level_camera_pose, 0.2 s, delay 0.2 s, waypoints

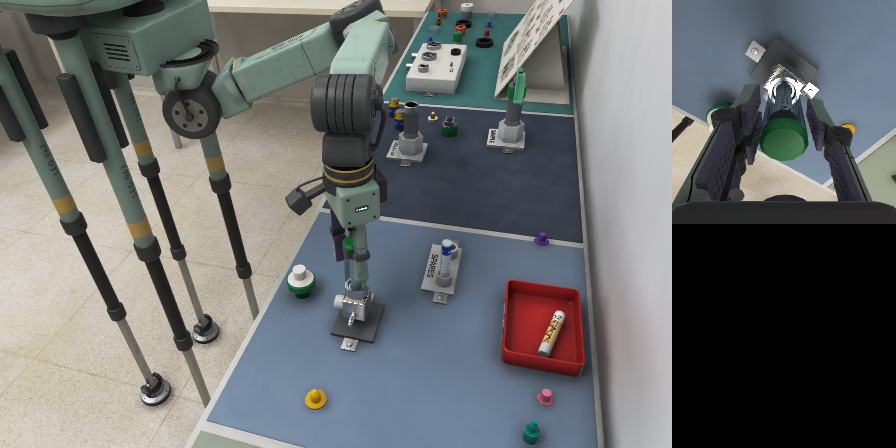R -8 516 564, 0 100 0, 32 0 -95, 40. Camera 654, -4 62 78, 100 7 0
R498629391500600500532500405040

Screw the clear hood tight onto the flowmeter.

R498629391500600500594500465040
